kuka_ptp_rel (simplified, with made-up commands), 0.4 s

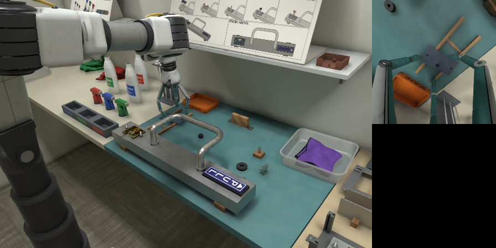R joints 78 4 -108 67 82 -67 -32, 647 57 47, 6 0 -100, -14 99 -1, 88, tips 0 -50 200, 44 26 199, -43 25 199. Torso joints 452. Base. Camera -146 -763 672, 61 59 -52, 66 -75 -8

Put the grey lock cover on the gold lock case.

PTP_REL {A1 -0.36, A2 -0.75, A3 0.92, A4 -2.14, A5 1.89, A6 -1.37, A7 -2.20}
GRIP(88.6)
